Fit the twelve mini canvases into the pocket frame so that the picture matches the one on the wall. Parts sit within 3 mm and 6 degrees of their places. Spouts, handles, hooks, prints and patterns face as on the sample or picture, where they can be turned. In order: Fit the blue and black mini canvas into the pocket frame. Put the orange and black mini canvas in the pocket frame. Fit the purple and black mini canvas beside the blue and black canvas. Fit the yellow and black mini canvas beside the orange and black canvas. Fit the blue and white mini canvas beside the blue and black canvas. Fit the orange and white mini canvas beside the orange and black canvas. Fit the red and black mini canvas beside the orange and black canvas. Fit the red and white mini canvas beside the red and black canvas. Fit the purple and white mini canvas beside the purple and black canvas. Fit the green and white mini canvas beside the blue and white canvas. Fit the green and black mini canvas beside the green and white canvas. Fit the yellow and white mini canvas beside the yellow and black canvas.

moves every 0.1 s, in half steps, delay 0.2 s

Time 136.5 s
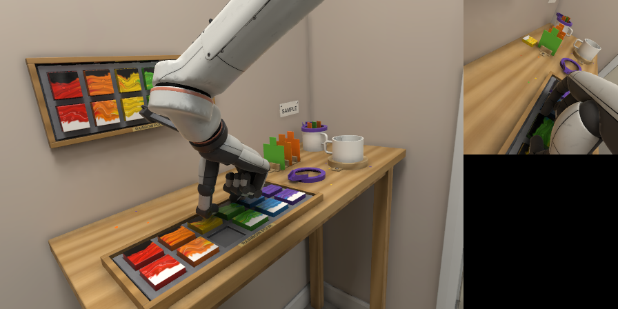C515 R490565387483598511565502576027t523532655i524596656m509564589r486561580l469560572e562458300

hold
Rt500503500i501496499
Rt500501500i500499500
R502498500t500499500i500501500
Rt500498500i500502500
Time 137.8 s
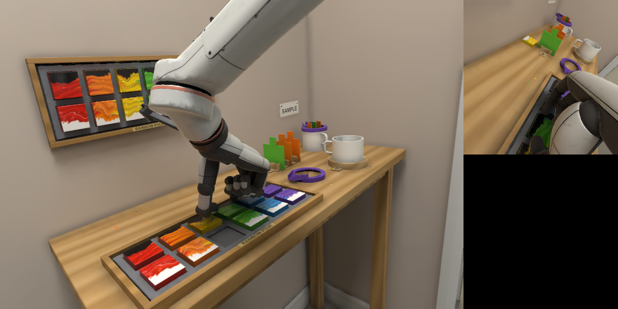C515 R490564386483598511565503576027t523532655i524599656m509562599r486558586l469558578e562458299

R502440500t499497504i498504504r500499504l501498504
R502434500502500500500
R502440502i499503503m500500501
R502448502r500500501
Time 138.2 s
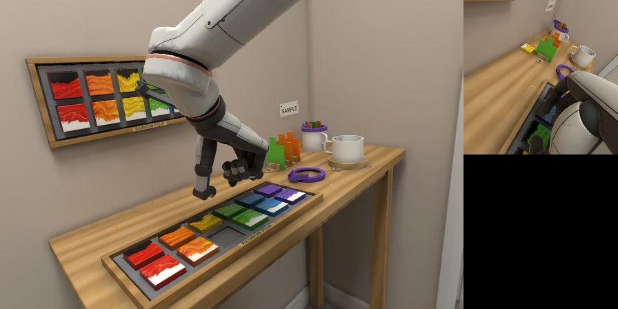C515 R490553386483598511565502576029t523531657i523602659m509562605r486558592l470555583e565457297

R503464504
R502482502502500498500
R500494502
hold
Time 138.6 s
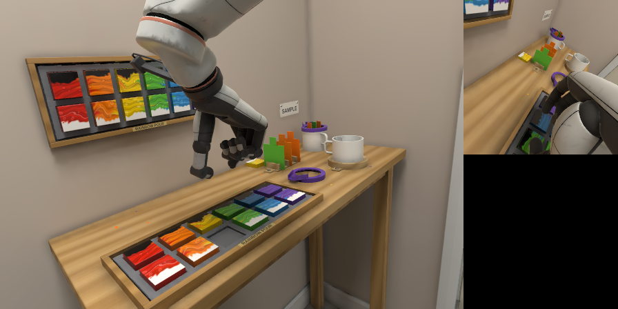C515 R490544387483598512565502576032t522530659i522603660m509562605r486557593l470555584e568457296

R502500500
hold
hold
hold
B502497500
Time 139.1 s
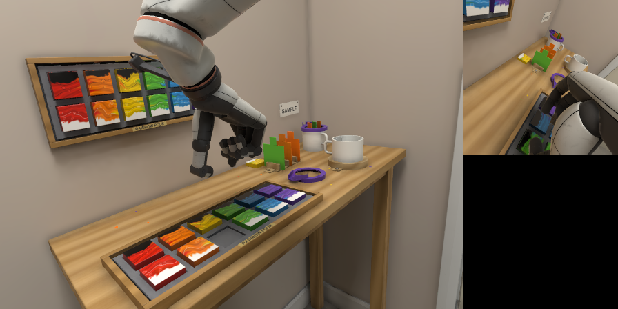C515 R490543387484598513565501576032t522530659i522603660m509562605r486557593l470555584e567457296

B506487500
B513473500
B519461500
B524452500
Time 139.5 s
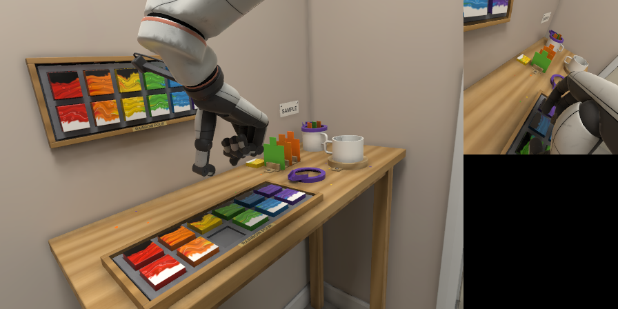C515 R492543389485598513565500576032t522529659i522603660m509562605r486557593l470555584e569457298

B525449500
B524450500
B521457500
B517467500
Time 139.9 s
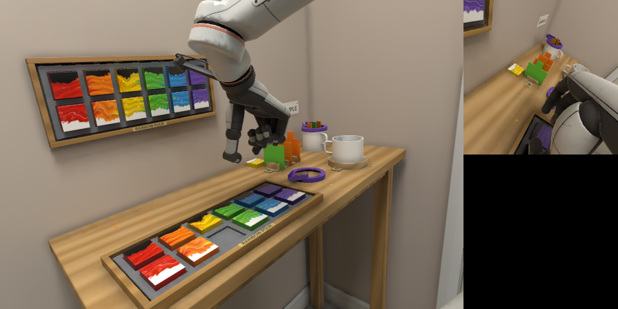C515 R507543409484598513565501576032t522529659i522603660m509562605r486557593l470555584e582457315

B511478500
hold
hold
hold
